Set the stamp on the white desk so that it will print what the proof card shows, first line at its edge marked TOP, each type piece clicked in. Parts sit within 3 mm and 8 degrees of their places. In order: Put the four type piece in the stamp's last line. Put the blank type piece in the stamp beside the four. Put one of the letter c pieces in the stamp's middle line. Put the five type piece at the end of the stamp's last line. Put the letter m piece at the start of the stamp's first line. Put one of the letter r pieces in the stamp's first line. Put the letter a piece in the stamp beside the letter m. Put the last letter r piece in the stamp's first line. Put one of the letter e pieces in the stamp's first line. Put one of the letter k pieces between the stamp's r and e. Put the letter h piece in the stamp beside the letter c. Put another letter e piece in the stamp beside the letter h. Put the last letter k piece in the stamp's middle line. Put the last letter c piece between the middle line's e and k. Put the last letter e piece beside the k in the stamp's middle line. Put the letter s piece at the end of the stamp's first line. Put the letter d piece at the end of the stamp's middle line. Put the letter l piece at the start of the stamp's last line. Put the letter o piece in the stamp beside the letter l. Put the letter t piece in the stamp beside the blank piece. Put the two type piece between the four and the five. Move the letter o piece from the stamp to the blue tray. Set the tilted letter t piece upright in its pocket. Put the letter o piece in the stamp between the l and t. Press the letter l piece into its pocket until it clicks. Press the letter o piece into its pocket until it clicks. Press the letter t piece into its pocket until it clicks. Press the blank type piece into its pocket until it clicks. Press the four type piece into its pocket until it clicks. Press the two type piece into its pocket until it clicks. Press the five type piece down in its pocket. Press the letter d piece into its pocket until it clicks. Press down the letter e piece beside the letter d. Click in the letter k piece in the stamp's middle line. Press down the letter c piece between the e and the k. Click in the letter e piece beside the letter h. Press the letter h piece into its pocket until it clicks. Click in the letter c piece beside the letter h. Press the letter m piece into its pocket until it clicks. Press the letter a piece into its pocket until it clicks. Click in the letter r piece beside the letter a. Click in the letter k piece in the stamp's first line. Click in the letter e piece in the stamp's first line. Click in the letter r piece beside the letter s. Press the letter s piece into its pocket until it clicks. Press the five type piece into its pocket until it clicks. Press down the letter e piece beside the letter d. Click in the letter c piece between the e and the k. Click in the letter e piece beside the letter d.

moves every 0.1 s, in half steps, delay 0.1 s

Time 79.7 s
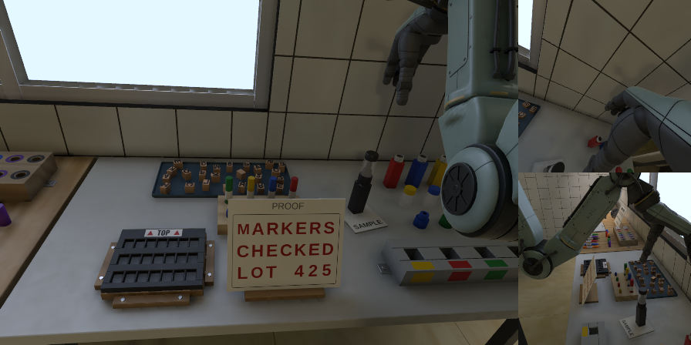C532 R577545413500600500520500598115t519487648i527625649m505626650r484626645e571546319

hold
Rm500498500
Ri497500500m500477498r500488501
Ri495500500m501448482r500451492
Ri494500499m502437455r502431465
Ri495500499m502457451r503444438
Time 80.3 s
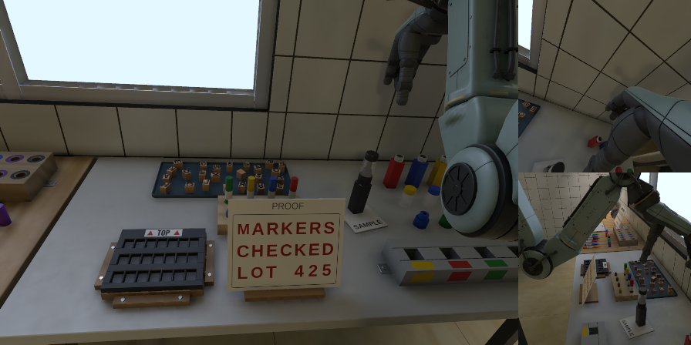C532 R577545413500600500520500598104t519487648i524625649m505596645r484604646e571546319

Rm502483467r504476447
Rm501496487
Rm500498492r500499493
Ri500501500m500500494r500500498
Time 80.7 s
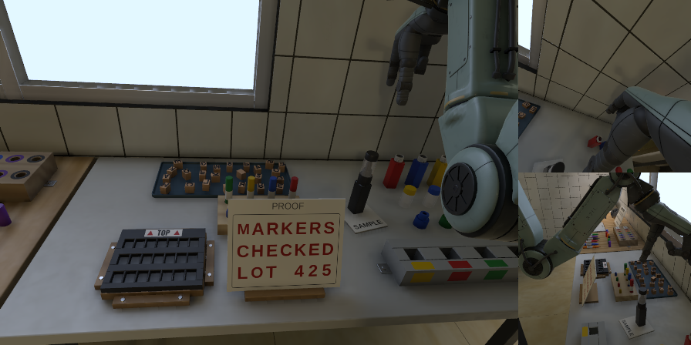C532 R577545413500600500520500598080t520487647i520620650m508553595r487549582e571546319

R498500493t500503501i500498500
R498500482t500507501i500494500m500500499
R497500468t500510501i500492500
R497500453t500510500i500491500
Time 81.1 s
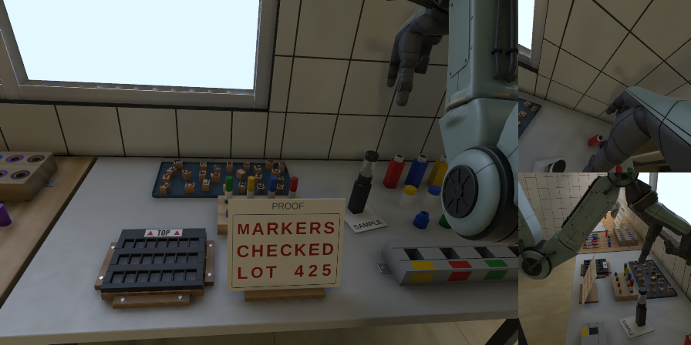C532 R577545411500600500520500598075t520491648i520616650m508553589r487549580e571546317

R497498456t500510500i500491500
R498500473t500510500i500490498
R500502489t500510500i500490492
Rt500510495i501490486
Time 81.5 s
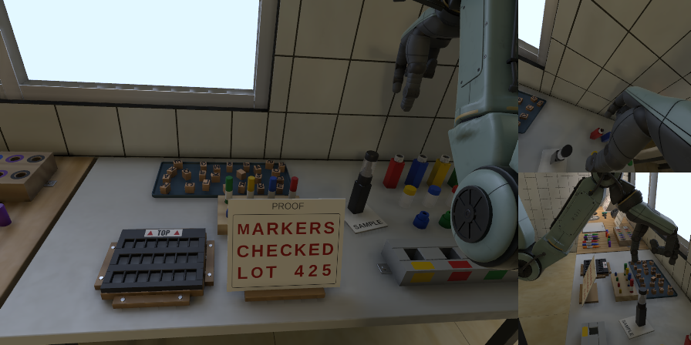C532 R576545403500600501520499598055t520504649i520603650m508552589r487549580e570547310

R500500500t500510488i502491484
Rt501509484i502492489
Rt502507486i502491495
Rt501507492i501491499
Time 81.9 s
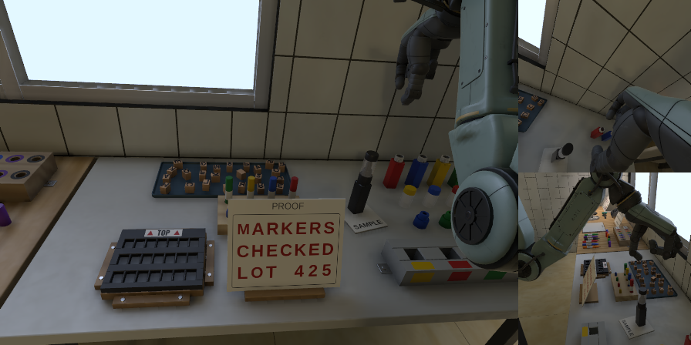C532 R576545402500600500520500598035t520517640i521590633m508552589r487549580e570548310

Rt501509496i501495500 B500500502
Rt500510499i500495500 B500500508
Ri500495500 B500500517
Rt500506500 B500500528
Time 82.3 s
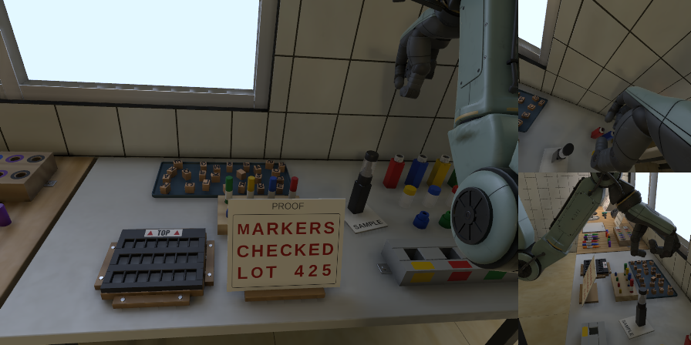C532 R575545402500600500519500598019t522529629i523581631m508552589r487549580e570548310

R497500500t500501500i500498500 B500500537
Rt500501500 B500500546
Rt500502500 B500500552
Rt501502498i501496498m500500499r500500499 B500500557
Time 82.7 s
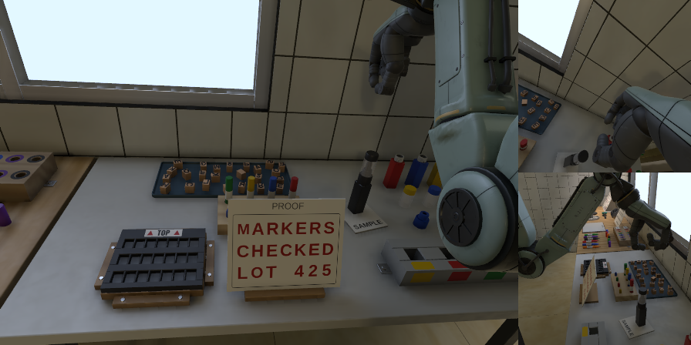C532 R563545403500600500510500600012t522534629i523577631m508552589r487549580e566548310

Rt500500499i500499500m500500501r500499500 B500500560
R497500500t500501500m500500501 B500500562
B500500562
Ri500501500 B500500561
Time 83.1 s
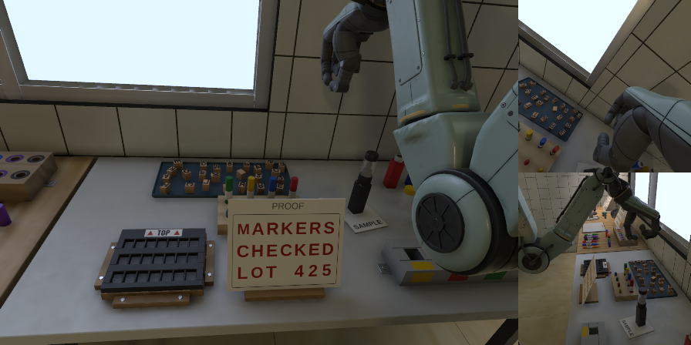C532 R537545400500600500490500599010t522535628i524576631m508552590r487548580e559548310

B500500558
Rr500501500 B500500553
B500500546
R503500501 B500500538
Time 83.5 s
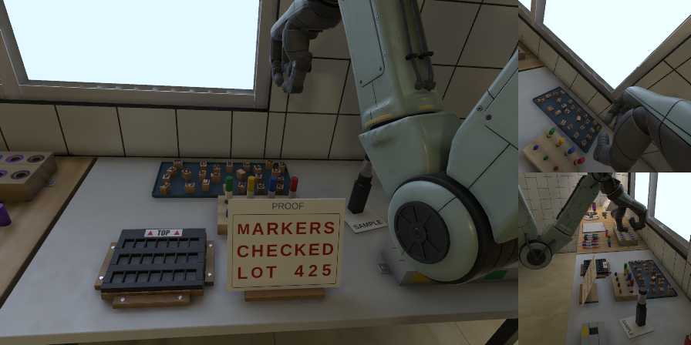C532 R514545393500600500472500596009t522536629i524577631m508552590r487548580e552548308

B500500529
B500500519
B500500509
R502498501 B501500499
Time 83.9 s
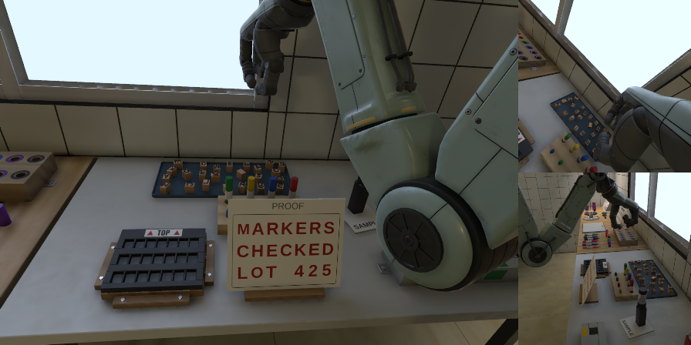C532 R504545388500600500464500593009t522536629i524577631m508552590r487549580e549548307

B503500488
B506500478
R501502502 B509500468
B512500460
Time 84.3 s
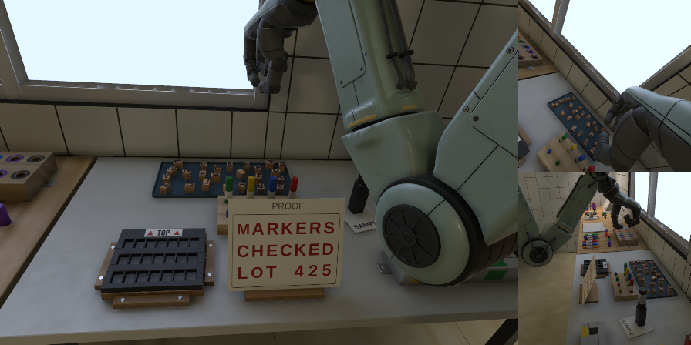C532 R507545390500600500466500594009t522536629i524577631m508552590r487549580e550547309

B515499452
R503500501 B516499446
B517499442
B518499439
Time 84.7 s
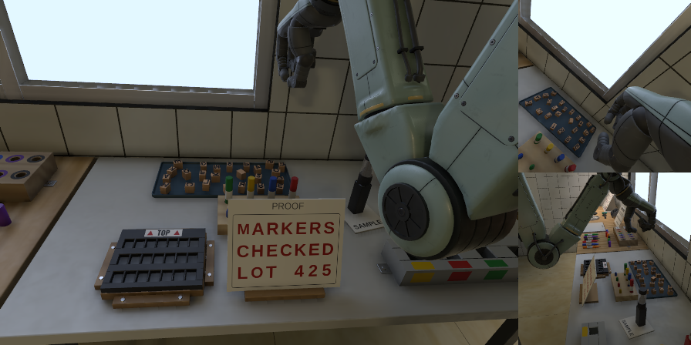C532 R520545402500600500477500597009t522536629i524577631m508552590r487549580e553548316

B519499437
B519499438
B519499439
B517499442
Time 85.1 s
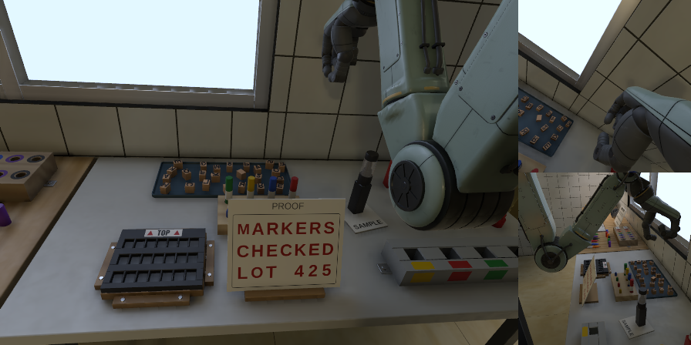C532 R543545416500600500496500600009t522536629i524577631m508552590r487549580e559548326

B516499447
B514499453
B512499460
B509499469
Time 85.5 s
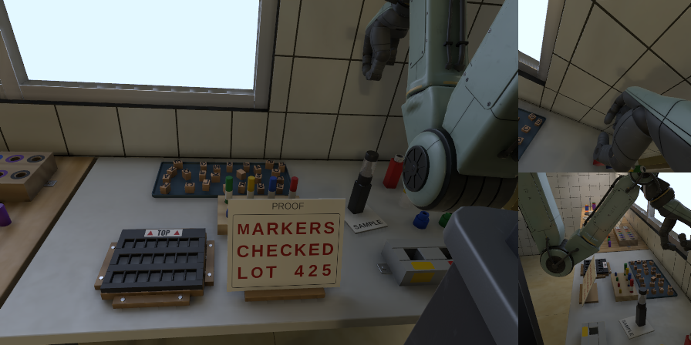C532 R568545425500600500515500599009t522536629i524577631m508552590r487549580e566548333

B507500479
B504500488
R496500499
hold
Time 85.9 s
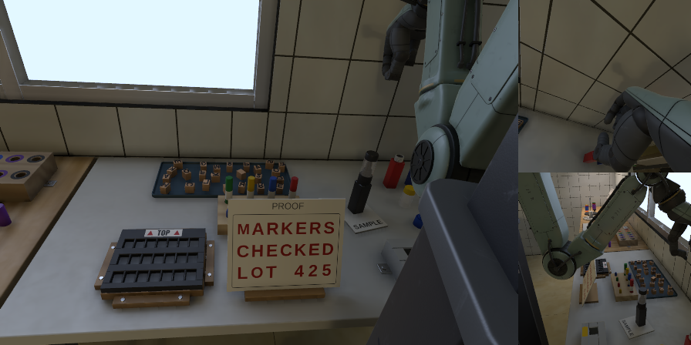C532 R578545428500600500522500598009t522536629i524577631m508552590r487549580e569548336

hold
hold
hold
R496498502
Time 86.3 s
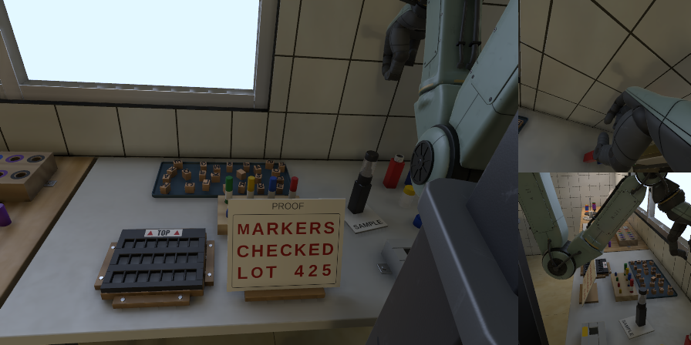C532 R578545428500600500522500597009t522536629i524577631m508552590r487549580e569548335

R486496501500498500500
R463510502500492500500
R439530505500488500500
R421550508500486500500
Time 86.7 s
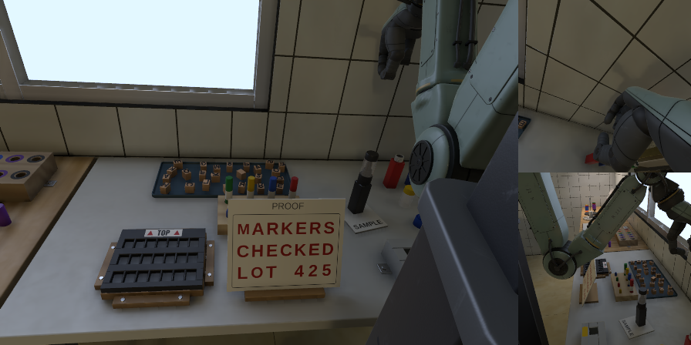C532 R575545428500600500521500598009t522536629i524577631m508552590r487549580e568548335

R410562509500482500500
R407572509502482501500
R408576507502482501500
R408578507502482501500
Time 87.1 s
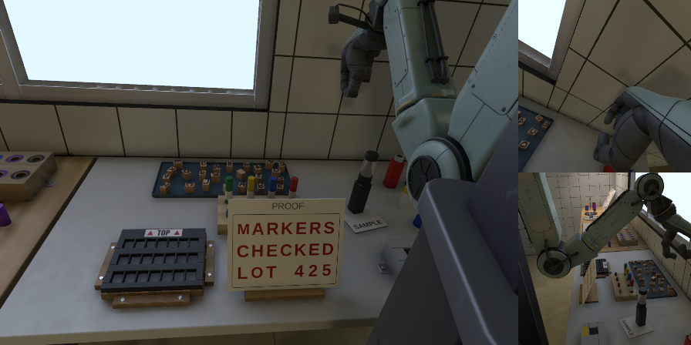C532 R555559430501600500508500600009t522536629i524577631m508552590r487549580e566549328

R410580509502482501500
R413580508500484503500
R414582507500484503500
R415584508502484501500
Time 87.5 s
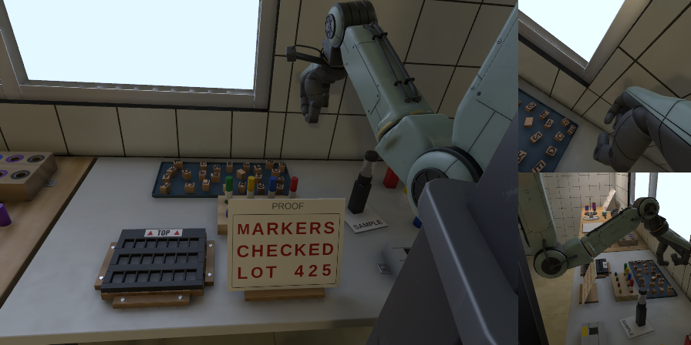C532 R535576432501600499494501600009t522536629i524577631m508552590r487549580e565549325

R418582508502484501500
R427578507503486503500
R441574507502488504500
R459560504500492503500
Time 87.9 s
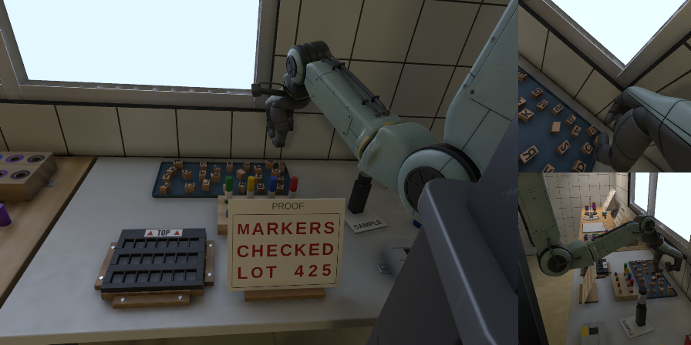C532 R517595433501600500483501599009t522536629i524577631m508552590r487549580e563549327

R475542502502494501500
R489526501
R499512502
hold
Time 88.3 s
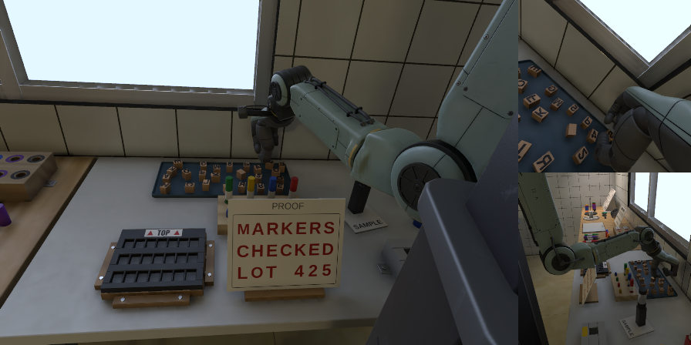C532 R511604434501600500478500598009t522536629i524577631m508552590r487549580e562548329

R500500500
hold
hold
hold
R500492500
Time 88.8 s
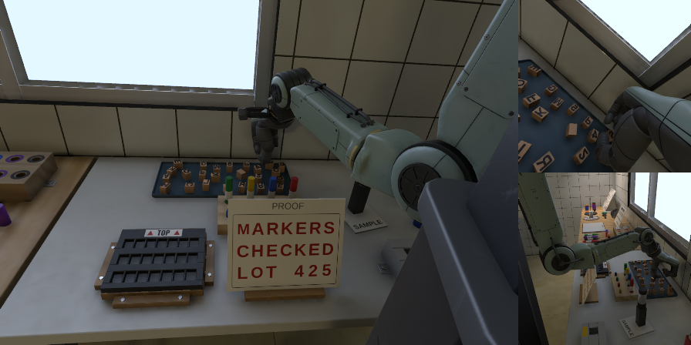C532 R511605434500600500478500598009t522536629i524577631m508552590r487549580e562548329

R500488500
R500508500
R498534499
R498546499
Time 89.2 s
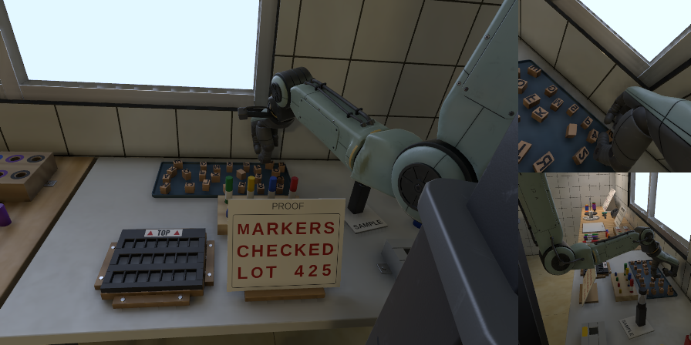C532 R511605434500600500478500598009t522536629i524577631m508552590r487549580e562548329

R500544500
R500530500
R500516500
hold
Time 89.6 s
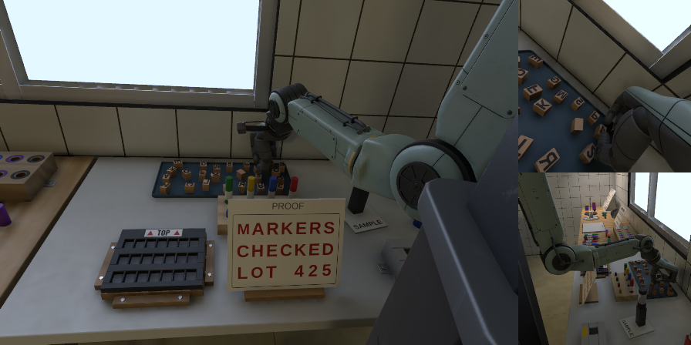C532 R510613434500600500478500598008t522538627i524577631m508552590r487549580e561548329

Rt501497503
hold
hold
Rt501496504
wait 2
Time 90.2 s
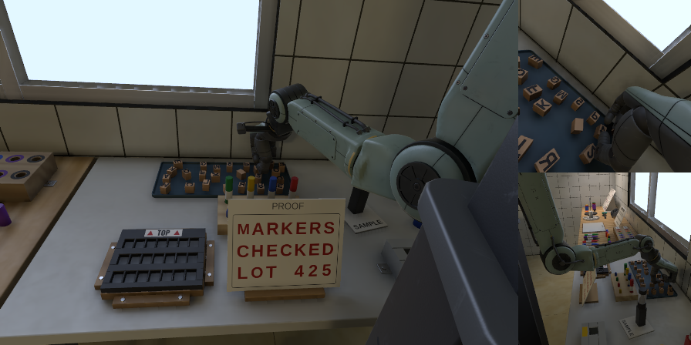C532 R510613434500600500478500598008t522538627i524577631m508552590r487549580e561548330

R503508497t501496504
R503504497t501495504
R501500496t501495504
R500496497
hold
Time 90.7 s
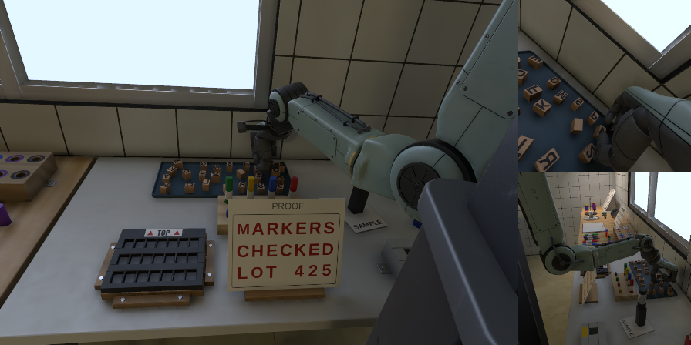C532 R510613434500600500478500598010t522536629i524577631m508552590r487549580e561548329

R500500500
hold
Rt501501500
Rt500502499
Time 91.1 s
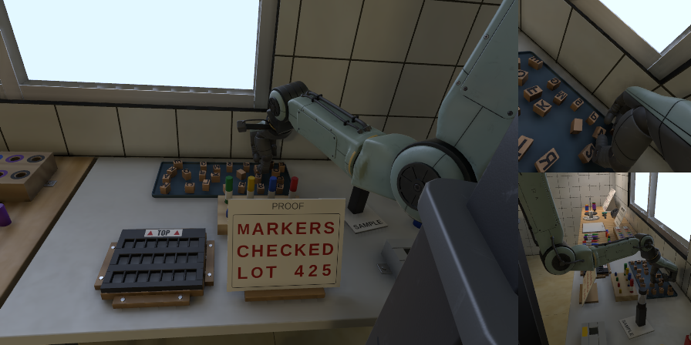C532 R511612434500600500478500598013t522533631i524577631m508552590r487549580e561548329

hold
Rt500502499
Rt500502499
hold
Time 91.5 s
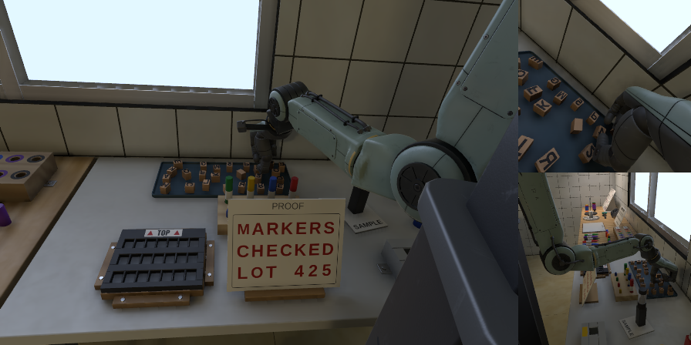C532 R510612434500600500478500598011t522535630i524577631m508552590r487549580e561548329

Rt500501499
hold
R500492500
R500486500
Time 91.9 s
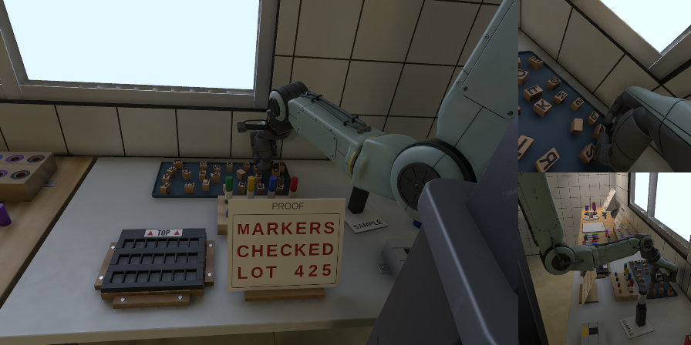C532 R511612434500600500478500598009t523536629i524577631m508552590r487549580e561548329

R501488498500506500500
R501494498500514500500
R501510498500514500500
R501524498500508500500
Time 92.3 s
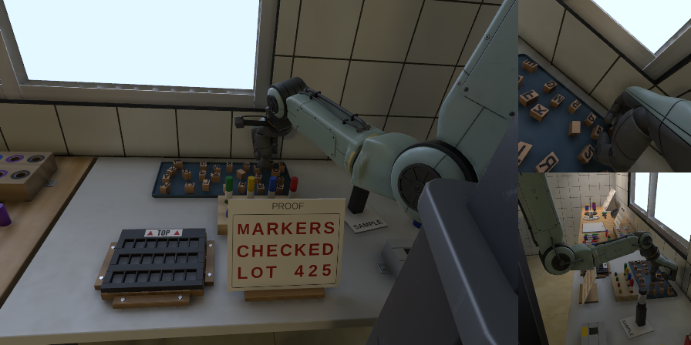C532 R511610433500600500484500599009t523536629i524577631m508552590r487549580e561548329

R500524500500504500500
R500514500
hold
hold
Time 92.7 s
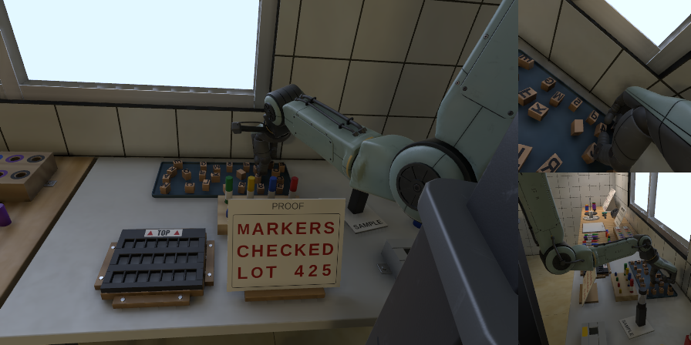C532 R511614433500600500487500599009t522537628i524577631m508552590r487549580e561548329

Rt500499501
hold
R501506498t500498501
hold
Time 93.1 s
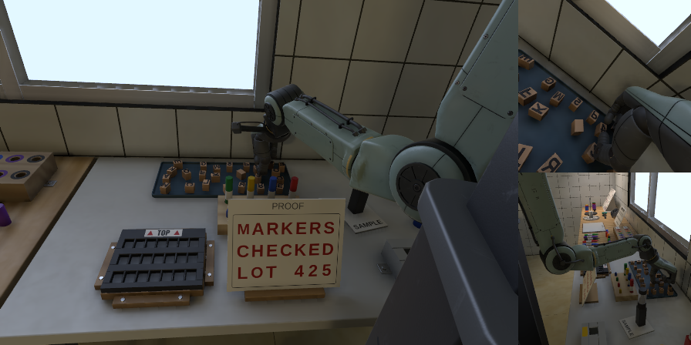C532 R511614433500600500487500599008t522537628i524577631m508552590r487549580e561548329

hold
hold
hold
R501504498
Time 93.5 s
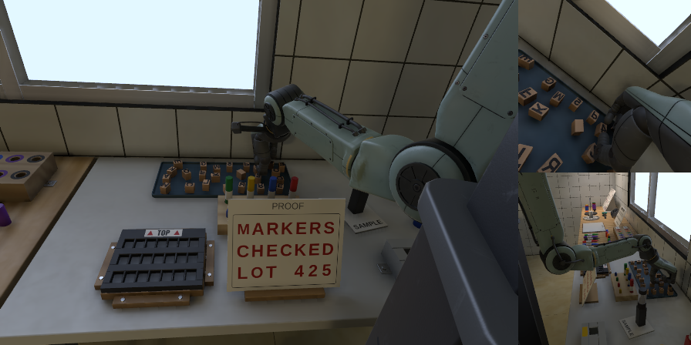C532 R511614433500600500487500599009t522536628i524577631m508552590r487549580e561548329

R501500498
R501496498
R501490498
hold
